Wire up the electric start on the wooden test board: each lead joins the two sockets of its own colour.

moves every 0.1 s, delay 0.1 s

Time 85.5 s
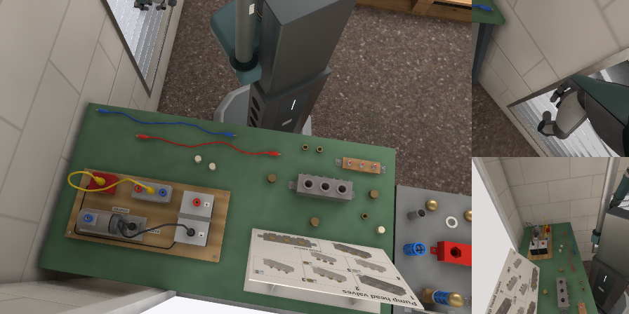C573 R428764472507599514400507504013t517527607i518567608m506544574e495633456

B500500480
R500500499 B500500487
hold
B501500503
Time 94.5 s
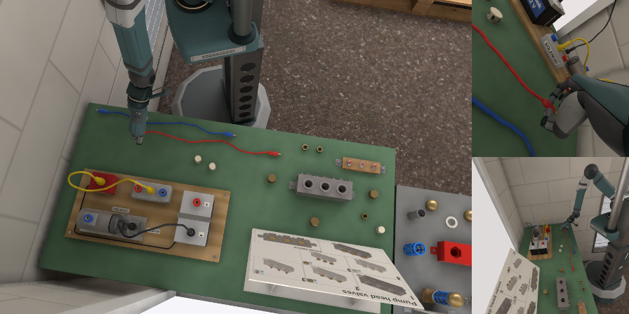C573 R417784360473596503489500401001t517534606i521557608m506545563e441647409

R512472492490509493500
R516472490487511490500
R521475486485512487500
R524480485484513485500
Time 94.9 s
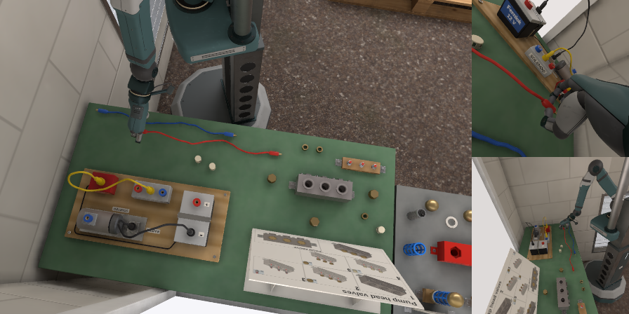C573 R422774357481598493477488403001t517534606i521557608m506545563e446641415

R527485482482513482500t503510495i500490494
R528490480481513480500t504513493i501488492
R527494477481513478500t504515492i502486491
R523497474481513477500t503517491i504485490
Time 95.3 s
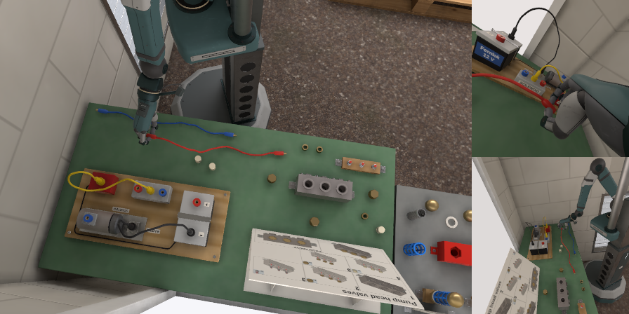C573 R433767348501595469454473415001t518534606i518557608m506545563e450640414

R515499471482513476500t502519489i504483488
R505500469483513476500t502520488i504481487
R496501469483514475500
R488501470484514475500
